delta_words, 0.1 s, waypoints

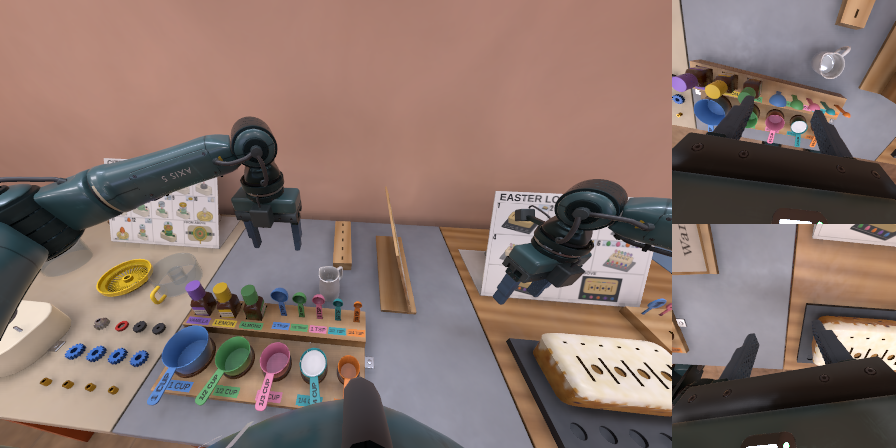R 363 382 269, 0 100 -1, 98 0 21, 71. L -123 317 347, 0 100 3, 100 0 -8, 76. Base. Head 5 38. Camera 568, 0 61 79, 100 0 0

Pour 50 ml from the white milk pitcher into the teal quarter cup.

R right 0 L left 19 up 11 near 4 tipnear 2 B500500500
